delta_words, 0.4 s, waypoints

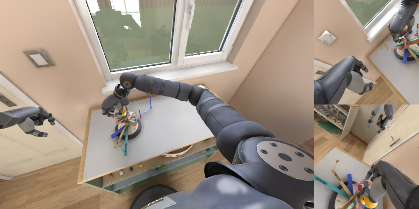R -222 435 340, -2 100 0, -99 -2 -17, 0, tips 18 35 106, 19 55 108, 6 44 74, -10 40 66, -21 39 59. L -423 354 216, 0 100 2, 11 2 -99, 20, tips 15 -22 125, 15 -72 126, 6 -43 74, -10 -40 66, -21 -39 60. Base. Head -26 46. Camera 624, 0 72 70, 100 0 0

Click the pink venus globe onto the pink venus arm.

R left 1 down 6 near 2 open 1t500504500i501496499m500500500r500500500l500500500 L open 1t500501500i500500500m500500500r500500500l500500500 E499500
